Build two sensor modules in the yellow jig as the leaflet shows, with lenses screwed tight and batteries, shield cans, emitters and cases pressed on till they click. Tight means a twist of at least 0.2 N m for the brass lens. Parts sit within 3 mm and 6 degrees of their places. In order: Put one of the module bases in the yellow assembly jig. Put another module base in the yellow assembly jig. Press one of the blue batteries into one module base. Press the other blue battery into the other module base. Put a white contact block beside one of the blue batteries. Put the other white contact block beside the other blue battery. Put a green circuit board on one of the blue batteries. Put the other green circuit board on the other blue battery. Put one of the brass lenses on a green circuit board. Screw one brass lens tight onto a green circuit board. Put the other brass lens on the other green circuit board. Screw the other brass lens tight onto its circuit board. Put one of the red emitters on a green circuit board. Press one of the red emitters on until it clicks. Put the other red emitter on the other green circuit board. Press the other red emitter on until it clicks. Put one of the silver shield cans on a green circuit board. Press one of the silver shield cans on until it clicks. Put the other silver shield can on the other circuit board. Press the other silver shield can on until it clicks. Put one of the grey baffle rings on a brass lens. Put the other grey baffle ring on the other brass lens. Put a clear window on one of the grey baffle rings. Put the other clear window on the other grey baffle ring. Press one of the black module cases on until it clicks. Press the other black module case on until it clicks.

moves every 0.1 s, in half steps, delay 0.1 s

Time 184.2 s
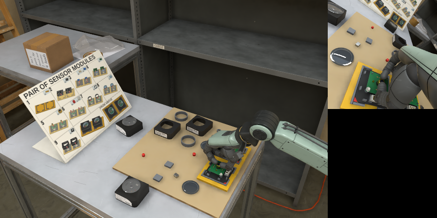C535 R539692442499600500435500576002t522540628i525569631m508553578r486551570e639652385

R501506498500560498500
R503506497501566498500m500500498r500500499
R501506498501570498500
R501506498500572498500
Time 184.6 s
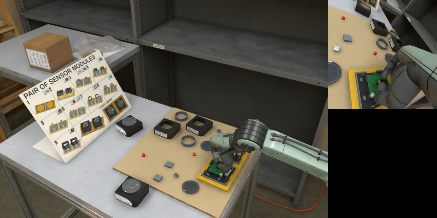C535 R539692441499600501478499597002t522540628i524569631m508554576r486552568e633651387

R501506498498576499500
R501506498499578496500
R501506496499572496500
R499506496500554498500
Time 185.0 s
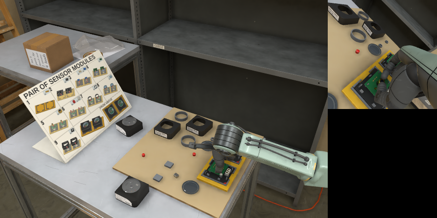C535 R539692441499600501534500594002t522540628i524569631m508554576r486552568e618650390

R500506498500536498500
hold
hold
Rt503509497i502491496
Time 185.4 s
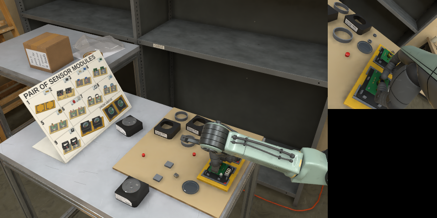C535 R539692441499600501554500584002t522540628i524569631m508554576r486552568e609648392

R500506500498496499500t501504499i501496499
R500506500498484499500t500499500i500501500
R500506500500468498500
R500506500500446498500t499499500
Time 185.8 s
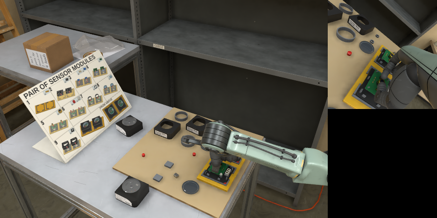C535 R539693441500600500547500588003t522540628i525569631m508554576r486552568e611648392

R500504502500428500500t500498500i500501500
R502500501500422500500t500497500i500503500
R502500500500422500500t500494501i499507500m500499503r500499502
R498500500500424502500t500496501m500499507r500498506
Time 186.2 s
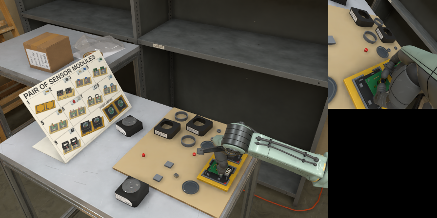C535 R539693441501600499496501600007t522537628i524572631m508554576r486551568e624651389

R499500502500430502500t500499501i499503500m500500507r500497508
R499500502500434502500t500502500m500500507r500498508
R498500500500438502500m500500507r500499505
R498498500500440502500r500500503
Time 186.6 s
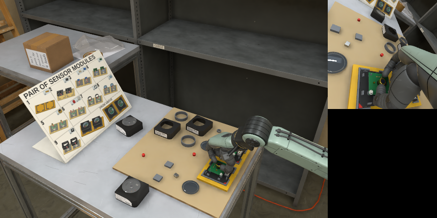C535 R539693441501600500446501584011t522535629i523577631m508553585r486548577e636652386

R500500500500442502500
R498500500500444502500m500500501r500500501
R498500500500444502500
R498500500499444502500
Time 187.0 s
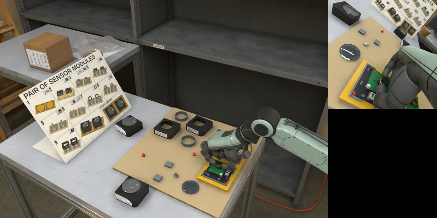C535 R539693441501600500415500553010t522536629i523577631m508553589r486548579e638652385

R498498500498446500500
R498498500500444500500
R498500500500440500500
R496500501500436500500
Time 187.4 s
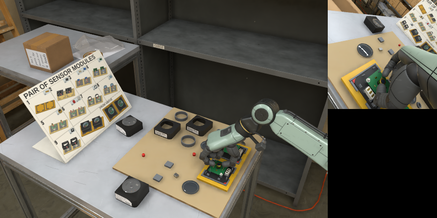C535 R538693441500600501401500512010t522536629i523577631m508553589r486548579e635652387

R498500499498430499500
R498500499498424499500
R498500500500422498500
R500500498500424498500
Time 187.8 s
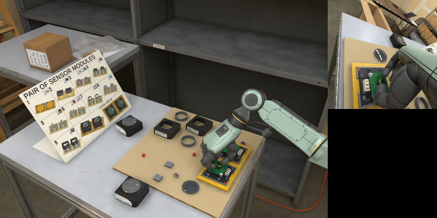C535 R538693441500600501409500458010t522536629i523577631m508553589r486548579e625650397

R500500498498440499500
R500498498498458499500
R500498500500478498500
hold
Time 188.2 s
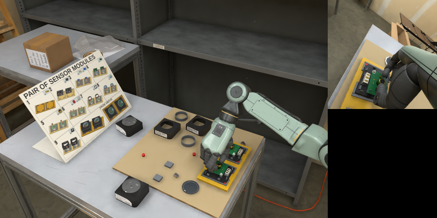C535 R537693441500600500434500425010t522536629i523577631m508553589r486548579e615647407

hold
hold
Rt500503500i500496500
Rt500504500i501495500
R500500498500502500500t500504500i501495500
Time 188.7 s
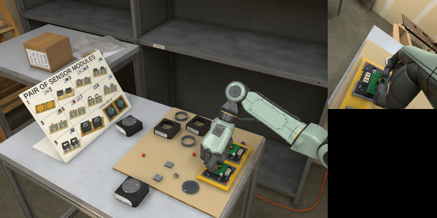C535 R537693441500600500434500425009t522537629i523576631m508553589r486548579e614647408

Ri501495500
R502500500500502500500t500497500i500495500
Ri500495500
R500502500t500501499i500498499
